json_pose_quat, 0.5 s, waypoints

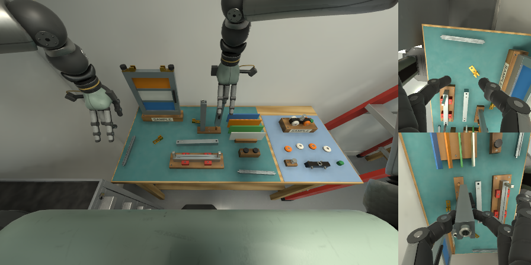R 564 -98 279, 1 0 -100, -100 0 -1, 17, tips 0 -18 144, 23 85 142, 0 17 146, -23 85 142. L 471 327 249, 0 0 -100, 100 0 0, 44, tips 0 32 145, 23 -102 129, 0 -30 147, -23 -102 129. Base. Head 0 55. Camera 128 2 647, 57 0 -82, 0 -100 0
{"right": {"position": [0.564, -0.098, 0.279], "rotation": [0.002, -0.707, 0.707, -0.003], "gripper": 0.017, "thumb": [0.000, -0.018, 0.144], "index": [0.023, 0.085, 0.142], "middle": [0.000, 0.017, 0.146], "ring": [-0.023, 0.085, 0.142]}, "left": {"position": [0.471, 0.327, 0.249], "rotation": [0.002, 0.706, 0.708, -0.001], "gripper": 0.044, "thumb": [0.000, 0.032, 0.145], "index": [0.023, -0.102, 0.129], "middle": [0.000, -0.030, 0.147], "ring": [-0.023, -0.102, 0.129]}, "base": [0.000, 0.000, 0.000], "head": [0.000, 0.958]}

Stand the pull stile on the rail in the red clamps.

{"right": {"position": [0.416, -0.094, 0.327], "rotation": [-0.007, -0.705, 0.710, 0.004], "gripper": 0.002, "thumb": [0.000, 0.011, 0.129], "middle": [0.000, -0.025, 0.119]}, "left": {"position": [0.471, 0.326, 0.249]}}
